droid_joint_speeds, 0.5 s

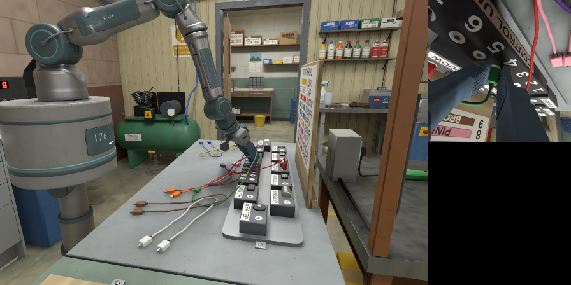R joints -13 65 99 139 23 -162, 661 213 925, 46 37 -80, -62 78 1, 16. Torso joints 411. Base. Camera 735 -749 1237, -22 94 -25, 97 22 -2

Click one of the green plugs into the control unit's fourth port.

[0.00, 0.06, -0.05, 0.01, 0.00, -0.01, 1.00, 0.000, 0.000, 0.000, 0.000]
